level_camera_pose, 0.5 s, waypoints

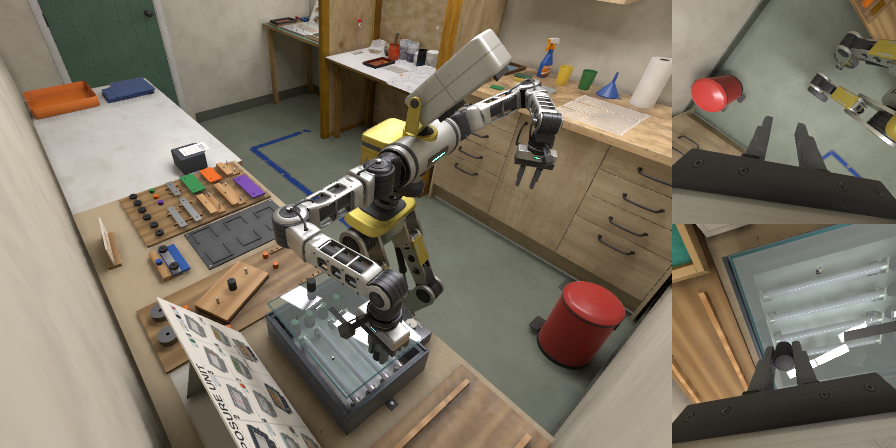R 102 758 472, 0 100 -1, -62 1 78, 24. L 625 686 1049, 0 100 0, -94 0 34, 32. Base. Camera 888, 1 64 77, 100 -1 0
R526690368500600499438501578024 L656671512500600500406500534032 B500500500

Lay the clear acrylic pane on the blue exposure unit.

R526692367499600504438497578000
